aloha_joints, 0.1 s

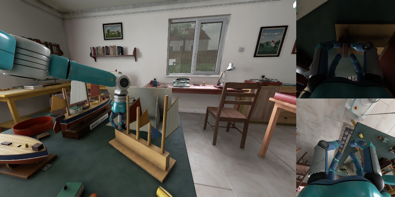R joints 101 48 -64 107 111 -99 4, 378 -109 404, 0 1 -100, 18 98 1, 34, tips 0 -24 123, 23 0 123, 0 23 123, -23 0 123. L joints 65 51 -74 63 -93 77 -34, 544 368 86, -6 2 -100, 52 -85 -4, 36, tips 0 25 123, 25 0 123, 0 -25 123, -25 0 123. Torso joints 478. Base. Head 25 15. Camera 161 40 360, 87 41 -27, 43 -90 0
[1.133, 0.889, -1.291, 1.107, -1.628, 1.346, -0.587, 0.29, 0.000, 0.025, 0.123, 0.025, 0.000, 0.123, 0.000, -0.025, 0.123, -0.025, 0.000, 0.123, 1.764, 0.841, -1.109, 1.867, 1.942, -1.736, 0.072, 0.27, 0.000, -0.024, 0.123, 0.023, 0.000, 0.123, 0.000, 0.023, 0.123, -0.023, 0.000, 0.123, 0.478, 0.000, 0.000, 0.000, 0.443, 0.269]

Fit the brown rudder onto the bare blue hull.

[1.133, 0.890, -1.291, 1.109, -1.627, 1.346, -0.587, 0.20, 0.000, 0.016, 0.122, 0.017, 0.000, 0.123, 0.000, -0.017, 0.123, -0.017, 0.000, 0.123, 1.764, 0.841, -1.109, 1.867, 1.942, -1.736, 0.072, 0.27, 0.000, -0.023, 0.123, 0.023, 0.000, 0.123, 0.000, 0.023, 0.123, -0.023, 0.000, 0.123, 0.478, 0.000, 0.000, 0.000, 0.443, 0.269]
